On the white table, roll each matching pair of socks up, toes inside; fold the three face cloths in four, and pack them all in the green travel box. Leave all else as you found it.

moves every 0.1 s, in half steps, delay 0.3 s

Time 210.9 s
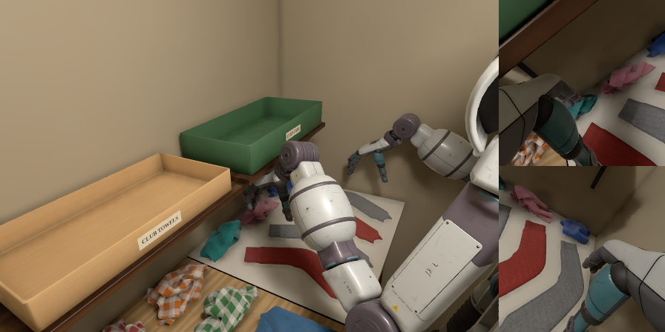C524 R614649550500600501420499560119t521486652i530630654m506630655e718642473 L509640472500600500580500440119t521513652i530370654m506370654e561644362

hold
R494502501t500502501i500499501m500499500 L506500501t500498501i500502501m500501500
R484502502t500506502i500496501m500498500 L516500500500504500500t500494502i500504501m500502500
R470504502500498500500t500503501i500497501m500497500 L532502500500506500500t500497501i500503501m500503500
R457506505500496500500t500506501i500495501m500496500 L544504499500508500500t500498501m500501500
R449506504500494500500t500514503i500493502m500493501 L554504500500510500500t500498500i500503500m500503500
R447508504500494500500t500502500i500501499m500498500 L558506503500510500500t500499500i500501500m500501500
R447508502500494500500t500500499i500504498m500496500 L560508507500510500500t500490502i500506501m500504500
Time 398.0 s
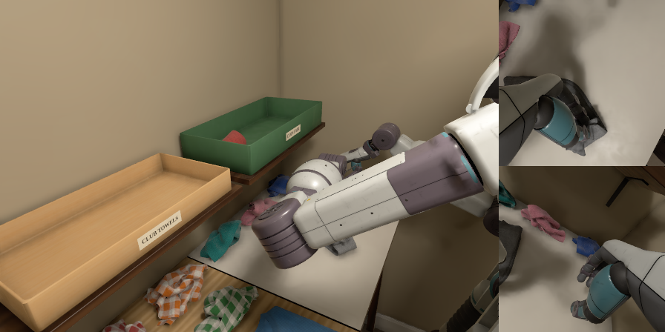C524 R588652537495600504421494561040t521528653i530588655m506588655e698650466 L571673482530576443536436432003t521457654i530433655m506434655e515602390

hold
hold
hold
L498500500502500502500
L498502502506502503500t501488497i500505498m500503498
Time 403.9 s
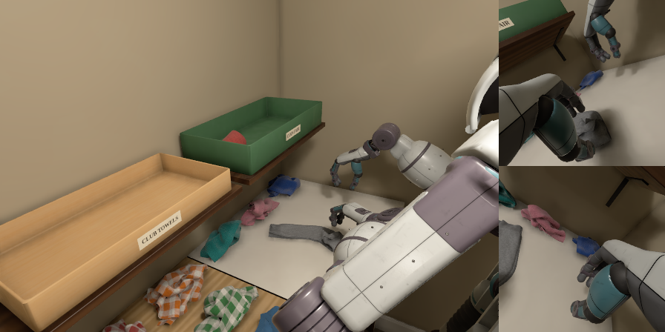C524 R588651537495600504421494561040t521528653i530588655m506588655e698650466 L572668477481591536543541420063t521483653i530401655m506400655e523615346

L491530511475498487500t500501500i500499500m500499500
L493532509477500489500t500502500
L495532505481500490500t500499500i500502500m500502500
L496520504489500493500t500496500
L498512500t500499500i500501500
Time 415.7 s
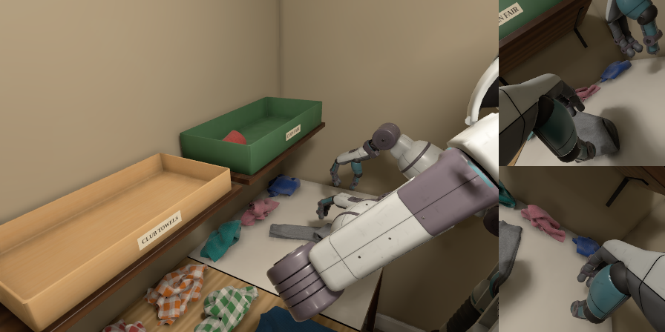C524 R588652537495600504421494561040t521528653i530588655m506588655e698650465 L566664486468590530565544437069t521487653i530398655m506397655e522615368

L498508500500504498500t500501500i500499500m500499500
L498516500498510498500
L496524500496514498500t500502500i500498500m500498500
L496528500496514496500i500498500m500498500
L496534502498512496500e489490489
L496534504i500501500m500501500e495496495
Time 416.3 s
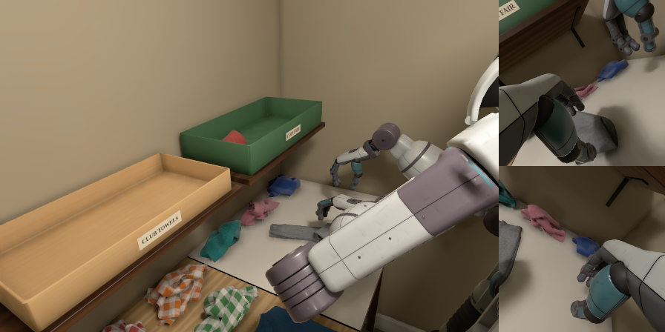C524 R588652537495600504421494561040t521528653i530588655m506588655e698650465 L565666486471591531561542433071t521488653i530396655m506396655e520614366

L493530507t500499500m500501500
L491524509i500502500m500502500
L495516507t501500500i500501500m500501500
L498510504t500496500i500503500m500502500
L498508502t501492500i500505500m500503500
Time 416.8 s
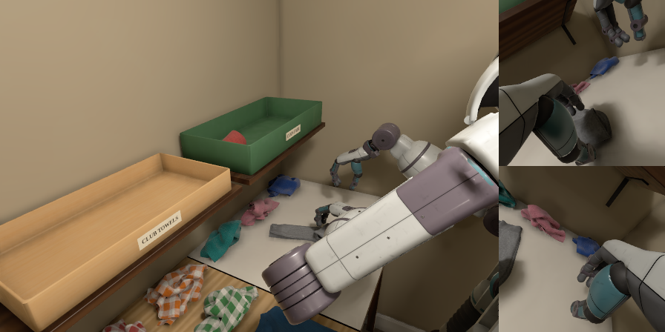C524 R588652537495600504421494561040t521528653i530588655m506588655e698650466 L564674487474591532559541430072t521489653i530396655m506396655e520613365

L498510502t501493500
L498510504t501492499i500506499m500504499
L498508504502500502500i500505500m500504500
L498508502t501494500i500506500m500505500
Lt500494500i500506500m500505500
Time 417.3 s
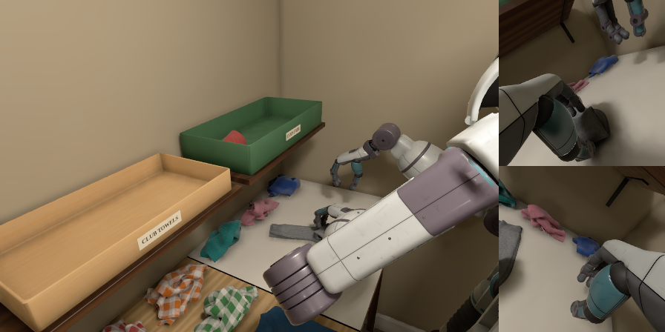C524 R588652537495600504421494561040t521528653i530588655m506588655e698650466 L564675488475592531559540430059t521480653i530402654m506400655e520613365

L498506500t500494500i500505500m500505500
L498506502t500494499i500505499m500505499
L498504502502500502500t500495499i500505499m500505499
Lt500496500i500505500m500505500
L500502500t500497500m500504500
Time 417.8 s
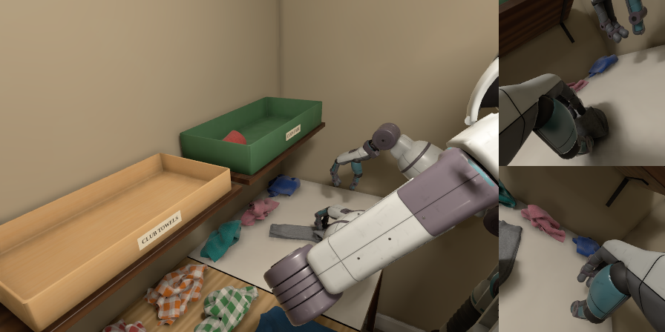C524 R588652537495600504421494561040t521528653i530588655m506588655e698650466 L563676488474591532558541430042t522471652i530410654m506407654e520614365

Lt500497500i500503500m500503500
Lt500496500i500504500m500504500
L500502502t500496500
Lt500496500i500503500m500504500
Lt500496499i500504499m500504499
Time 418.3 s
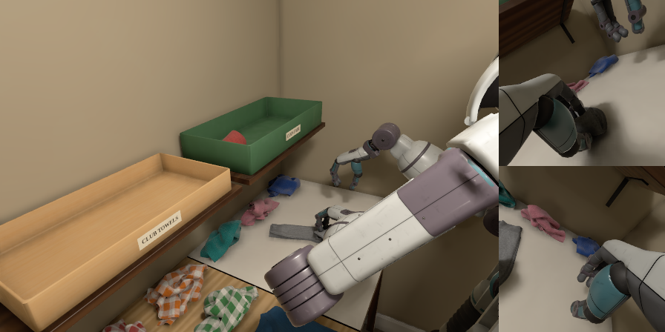C524 R588652537495600504421494561040t521528653i530588655m506588655e698650466 L563677488473591532558542430031t522466652i530416654m506413654e520614365

Lt500496499i500504499
Lm500503500
Li500502500
L498500500t500498500i500502500
Lt500497500m500502500
Li500503500
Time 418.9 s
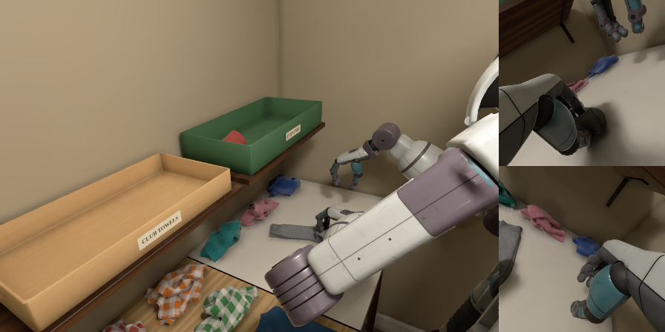C524 R588652537495600504421494561040t521528653i530588655m506588655e698650466 L563677489473591532558542430021t522461651i530421653m506419654e521614365

L500500502t500497500m500502500
Lt500497500i500503500m500502500
Lt500496499i500503499m500503499
Lt500496499i500503499
Lt500496499i500503499m500503499
Lm500502500
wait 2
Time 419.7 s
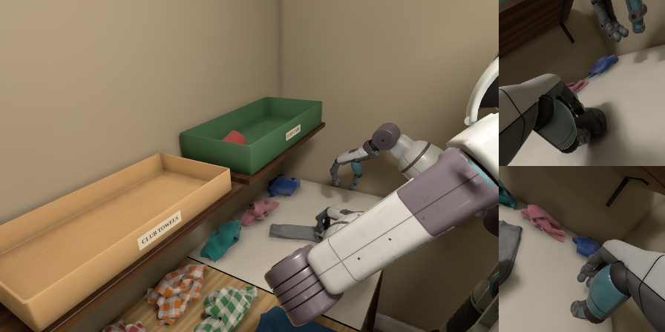C524 R588652537495600504421494561040t521528653i530588655m506588655e698650466 L563677489473591532558542430014t522458652i530425653m506423654e521614365

L500498502496496498500i500503500
L500496502491494493500e498496516
L497492506486490486500m500502500
L495490505480486484500t500495499
L497490506478484481500i500503499
L497490506480484480500e500496532
L495490507480484480500i499504499m500502499
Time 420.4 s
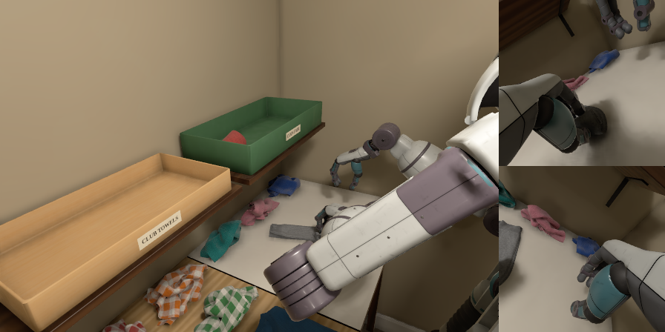C524 R588652537495600504421494561040t521528653i530588655m506588655e698650466 L563676489479595523566531431013t522458652i530426654m506424654e520614368

L493490507480484480500
L495492505482484480500t501495499
L497494506482484478500i500503499
L495494505482482478500m500502500
L495494505484482478500e503498523
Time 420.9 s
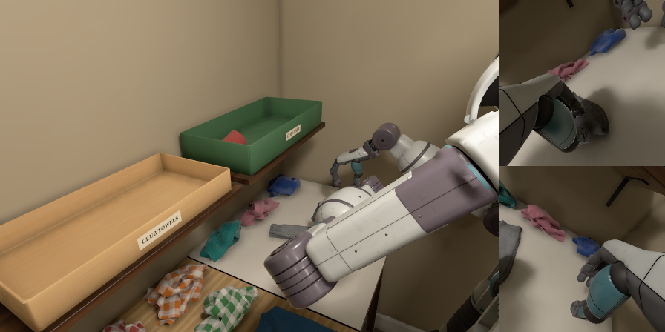C524 R588652537495600504421494561040t521528653i530588655m506588655e698650466 L562674490495600504578507438012t521458652i529427654m506424654e521613375

L495494505485482476500
L493496505485482476500t501494499
L494498503487482476500
L494500503487484476500i500503499m500502499
L494498503489484477500i500504499
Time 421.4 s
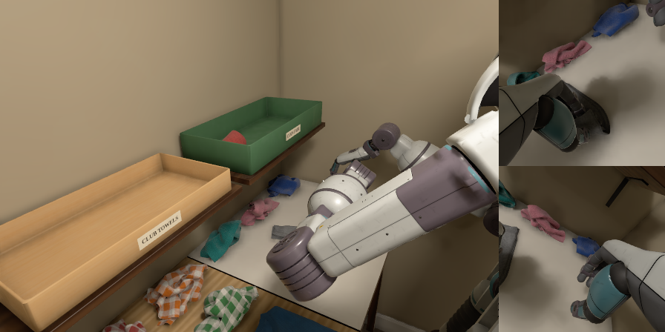C524 R588652537495600504421494561040t521528653i530588655m506588655e698650466 L562673491516598491586482451011t521457652i530427653m506425654e523614379

L494500503489484475500m500503499
L494502501491482475500
L492504501491482475500t501494498
L492502501491482475500
L494502501491482475500e504504498
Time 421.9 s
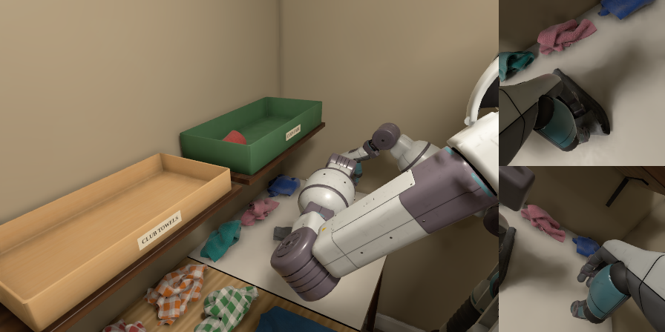C524 R588652537495600504421494561040t521528653i530588655m506588655e698650466 L562672491538591486585459467010t521457652i530427653m506426654e525616381

L494504499493482473500
L494504499495484475500
L494504499495486477500
L496502502496488483500
hold
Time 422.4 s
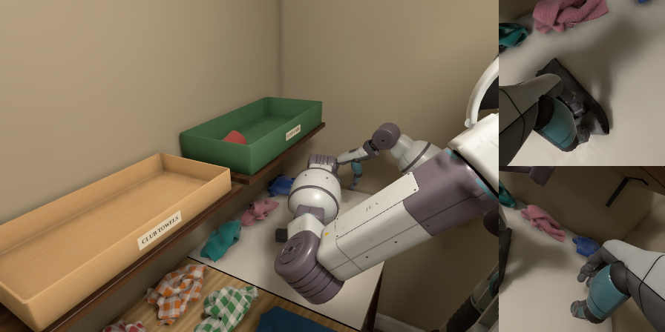C524 R588652537495600504421494561040t521528653i530588655m506588655e698650466 L561673491559579487578439483010t521457652i530427653m506426654e527618380

hold
hold
hold
L500500498502498502500
L498498498501498506500t501494499
L498498498501496512500t501497499i500501500m500501500
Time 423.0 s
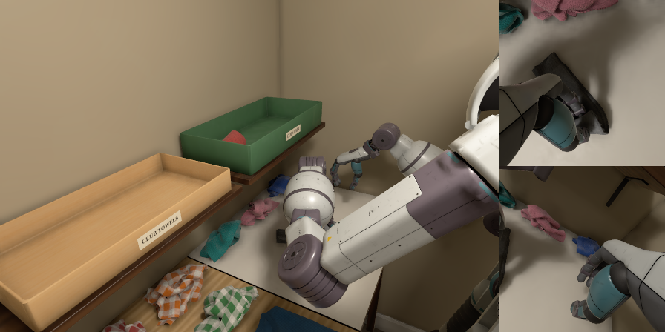C524 R588652537495600504421494561040t521528653i530588655m506588655e698650466 L561673491566575489574433488010t521457652i530428653m506426654e528619379

L496498502502496516500t501501501i500498501m500498501
L494498501502496518500t501507501i500493501m500494501
L490498501502496518500t500504501i500496501m500497501
L490496501504496521500t500506500i500493500m500494500
L490498499504496521500t500501500i500499500m500499500
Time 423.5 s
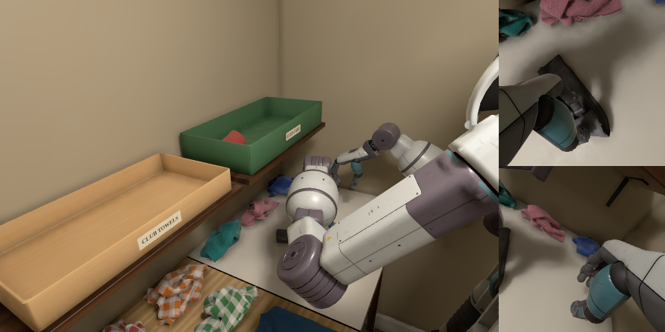C524 R588652537495600504421494561040t521528653i530588655m506588655e698650466 L560673491558581492581442489015t521460653i530425654m506424654e527619379

L486496500503498523500t500504500i500496500m500496500
L484496500501498522500t500501500i500499500m500499500
L480494502501500524500t500504500i500496500m500496500
L477494503503500527500t500501500i500499500m500499500e487484511
L475494503503500527500t500504500i500496500m500496500
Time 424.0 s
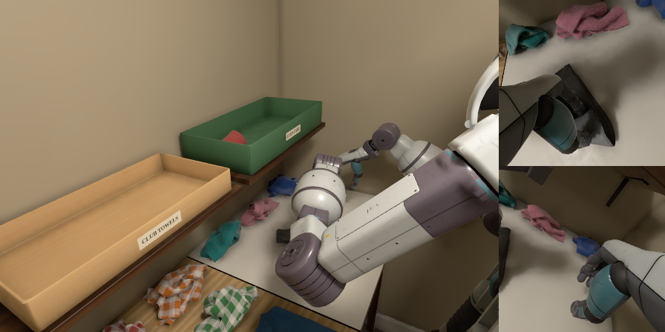C524 R588652537495600504421494561040t521528653i530588655m506588655e698650466 L556672491542591496590458490027t521466653i530418655m506418655e526618380

L475496503503500529500t500506500i500494500m500494500
L475496503503500529500t500507500i500493500m500493500
L477498503503502529500
L478500501503500529500
L480500502502500530500
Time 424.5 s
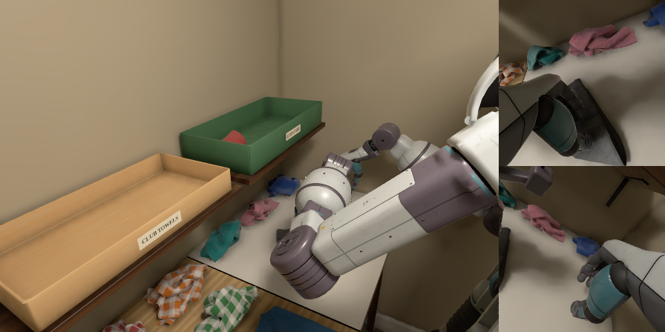C524 R588652537495600504421494561040t521528653i530588655m506588655e698650466 L549671492520598498597480489040t521472653i530412655m506412655e524615382

L482500502502500530500
L483502504503500529500e496492518
L488504503503500525500
L492502501502500518500
L496500500501500510500
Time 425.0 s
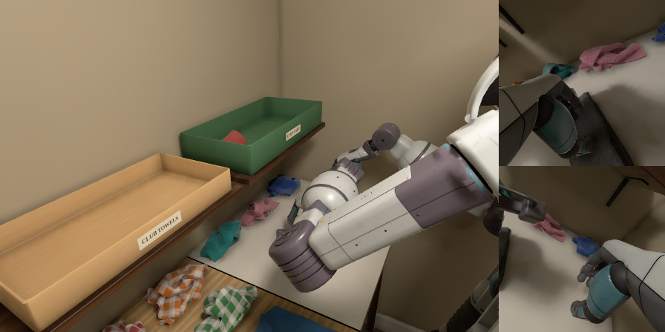C524 R588652537495600504421494561040t521528653i530588655m506588655e698650466 L543671493495600501599505489044t521474653i530410655m506410655e523613386

hold
hold
hold
L500498500t501499500i500501500m500501500
L498492502500500502500t501501500i500499500m500499500
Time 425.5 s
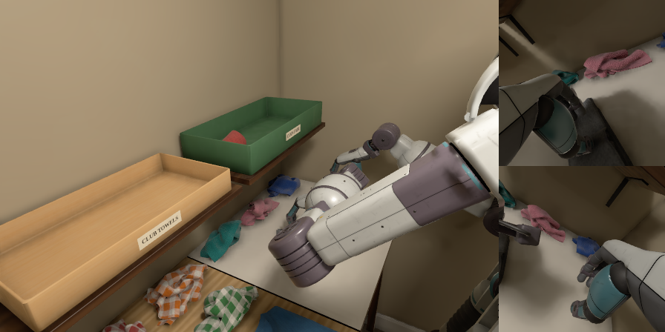C524 R588652537495600504421494561040t521528653i530588655m506588655e698650466 L541672493486599502598514489044t521474653i530410655m506410655e523613387

L498486504502502504500
L500476504501504506500t500504500i500496500m500496500
L502472504501506506500t500501500i500499500m500499500
L504470504501506508500t500504500i500497500m500497500
L507472505501508510500t500501500i500499500m500499500e491484511
L520474504501510512500t500505500i500496500m500496500e492484515
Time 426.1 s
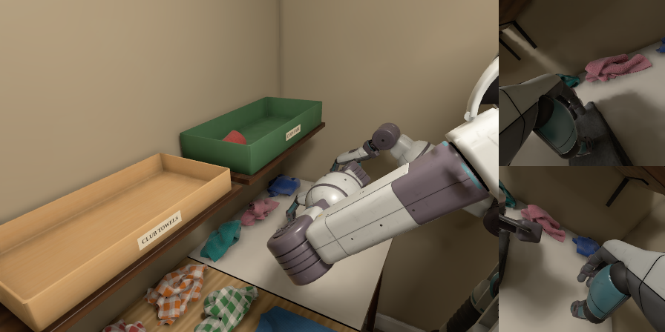C524 R588652537495600504421494561040t521528653i530588655m506588655e698650466 L541667494483598503598517487049t521476653i530407655m505407655e522611388

L530476502503510512500t500501500i500499500m500499500e496488516
L542484499503510512500t500504500i500497500m500497500
L547486497503512512500t500501500i500499500m500499500
L547494495503510512500t500504500i500496500m500496500
L543500493503510510500t500501500i500499500m500499500
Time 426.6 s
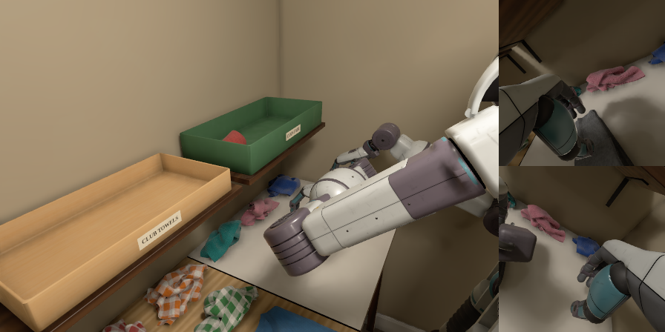C524 R588652537495600504421494561040t521528653i530588655m506588655e698650466 L546661495473596506594527480055t521479653i530405655m505404655e521609391

L541508493503508510500t500504500i500496500m500496500
L539510493503508510500t500501500i500499500m500500499e511506513
L535512492501506506500t500504500i500496500m500496500e509504513
L525512493502504504500t500507500i500494500m500494500
L513508495t500508500i500492500m500492500
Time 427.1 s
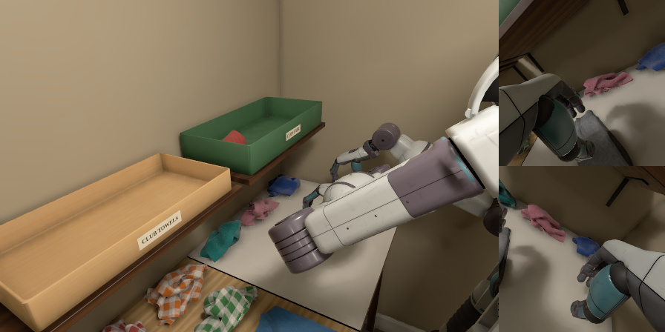C524 R588652537495600504421494561040t521528653i530588655m506588655e698650466 L556661493465593511589537473062t521483653i530401655m505400655e524611394

hold
hold
hold
hold
L500506496498502500500
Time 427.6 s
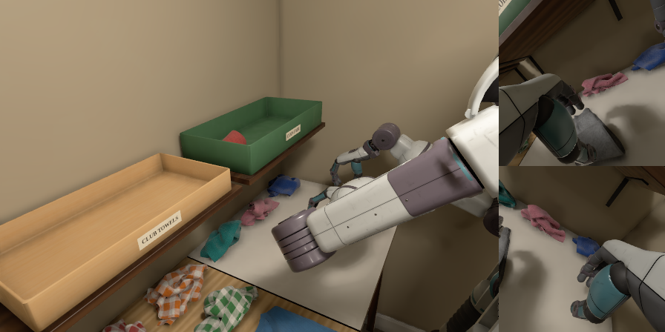C524 R588652537495600504421494561040t521528653i530588655m506588655e698650466 L560662492463592513588539472078t521491653i530393655m505393654e525611395

L501514492498502498500t500501500i500499500m500499500
L499524490498502498500t500502500m500498500
L497528488498502496500m500499500
L497530490t500502500i500498500m501498500
L497530494498502498500t500501500i500499500m501500500
L494534497e501502492
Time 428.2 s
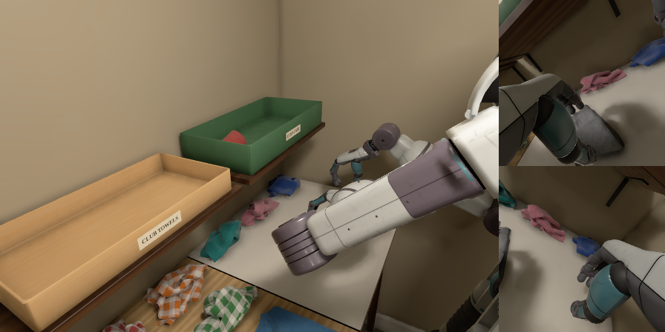C524 R588652537495600504421494561040t521528653i530588655m506588655e698650466 L560667491465593512588537470080t521492653i530392655m505391654e525613392

L488532501t501498500i500501500m500502500e499500494
L488526503m500501500e498500496
L492518503t501494500i500503500m500502500
L496510502t500498500m500503500
L496508502t500496500i500504500m500505500
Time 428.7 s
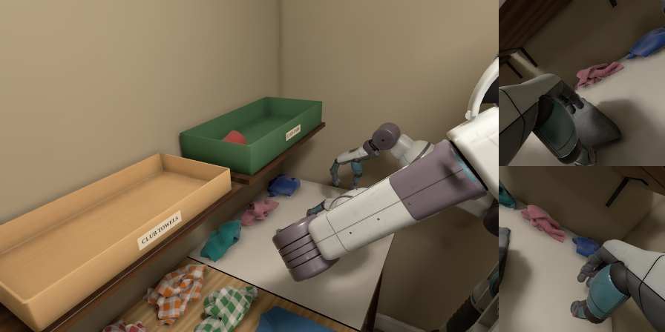C524 R588652537495600504421494561040t521528653i530588655m506588655e698650466 L558674490466593511588536469080t521492653i530391655m506392654e526614390

L496508500t500496500i500505500m500505500
Lt500498500i500501500m499500500
L494510501t501494500i500503500m500501500
Lt500492500i500503500m500502500
L494510501t501490500i500505500m500503500
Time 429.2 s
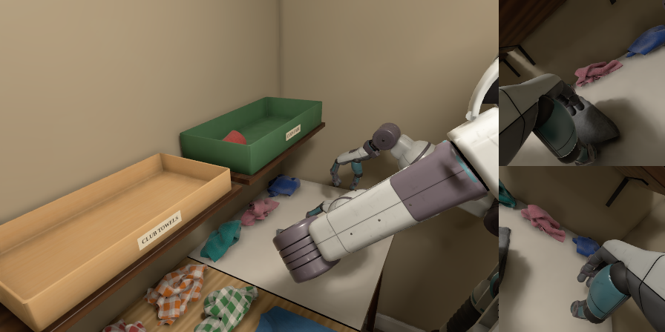C524 R588652537495600504421494561040t521528653i530588655m506588655e698650465 L557675490467594511588535469071t521488653i530397655m506397655e525614390

L496510500t501491500i500506500m500504500
L496508500502500504500t500492499i500506499m500505499
Lt500494499i500506499m500506499
L496506502t500494499i500506499m500506499
L498504502t500495500i500505500m500505500
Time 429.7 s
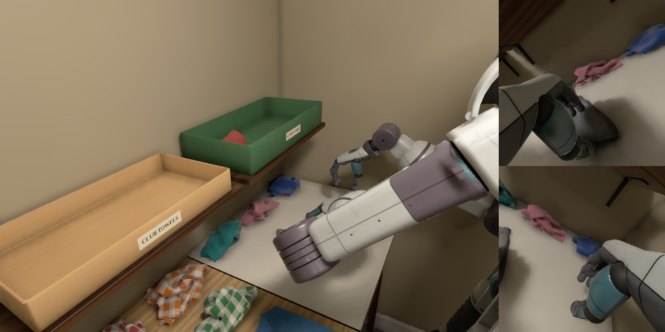C524 R588652537495600504421494561040t521528653i530588655m506588655e698650466 L557676490466594512588535469054t522477653i530403655m506401654e526614390

Lt500496500i500504500m500504500
L500502500t500496500i500504500m500504500
L498502500t500496500i500504500m500504500
Lt500496500i500504500m500504500
L498502500t500496500i500503500m500503500
